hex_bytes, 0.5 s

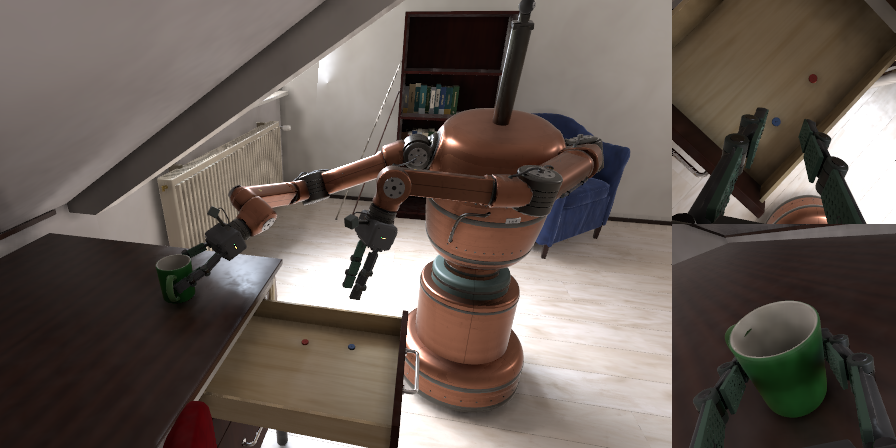R -389 531 838, -69 34 -64, -68 0 73, 76. L 46 546 831, -32 94 -11, -31 0 95, 41. Camera 742, 0 42 91, 100 -1 0

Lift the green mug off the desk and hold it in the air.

96B4C55749E67F974F8287D47BC7E47E78097F7B4D
